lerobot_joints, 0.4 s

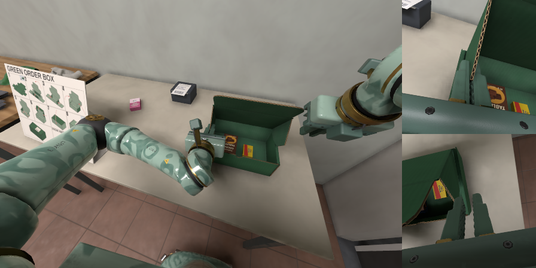R joints 128 53 -97 131 115 -103 113, 486 -207 215, 44 -2 -90, -5 -100 0, 12. L joints 82 24 -98 128 35 -129 142, 530 49 130, 97 -4 -25, -3 -100 4, 2. Torso joints 214. Base. Head 12 48. Camera 199 15 465, 65 14 -74, 21 -98 0
{"right_j1.pos": 127.5, "right_j2.pos": 53.4, "right_j3.pos": -97.0, "right_j4.pos": 130.6, "right_j5.pos": 114.6, "right_j6.pos": -103.0, "right_j7.pos": 112.5, "right_grip.pos": 11, "left_j1.pos": 82.3, "left_j2.pos": 24.1, "left_j3.pos": -97.9, "left_j4.pos": 128.0, "left_j5.pos": 35.5, "left_j6.pos": -128.5, "left_j7.pos": 142.4, "left_grip.pos": 2, "t1.pos": 214.1, "forward.pos": 0.0, "left.pos": 0.0, "turn_left.pos": 0.0, "pan.pos": 12.0, "tilt.pos": 48.0}

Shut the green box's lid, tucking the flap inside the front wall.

{"right_j1.pos": 134.0, "right_j2.pos": 42.1, "right_j3.pos": -96.2, "right_j4.pos": 107.8, "right_j5.pos": 136.0, "right_j6.pos": -110.1, "right_j7.pos": 103.4, "right_grip.pos": 0, "left_j1.pos": 82.4, "left_j2.pos": 24.2, "left_j3.pos": -97.9, "left_j4.pos": 128.2, "left_j5.pos": 35.5, "left_j6.pos": -128.1, "left_j7.pos": 142.4, "left_grip.pos": 0, "t1.pos": 214.0, "forward.pos": -0.1, "left.pos": 0.0, "turn_left.pos": 0.0, "pan.pos": 12.0, "tilt.pos": 48.0}
